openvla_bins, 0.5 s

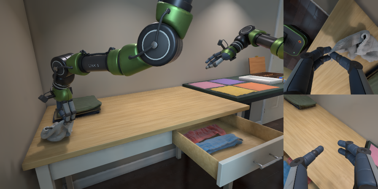R 390 -173 923, -62 42 67, 38 -58 72, 36, tips 0 -27 145, 12 26 147, -12 26 146. L -307 106 651, 6 97 25, -82 -9 56, 0, tips 0 6 142, 12 -7 145, -12 -5 144. Base. Camera 1184, -5 -96 -26

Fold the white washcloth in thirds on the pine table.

128 121 126 128 128 128 73 128 128 128 128 128 128 128 128 128 127 121 126 128 128 128 0 128 128 128 128 128 128 128 128 128 128 128 128
